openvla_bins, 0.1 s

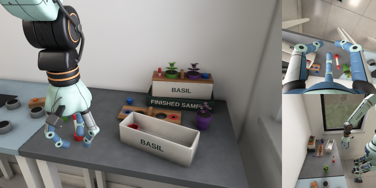R -149 104 480, 1 88 48, -89 -21 40, 35, tips 0 -26 147, 22 13 147, -22 13 147. Base. Camera 1261, -1 -88 -48

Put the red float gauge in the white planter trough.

128 128 128 128 128 128 64 128 128 128 128 128 128 128 128 128 148 131 136
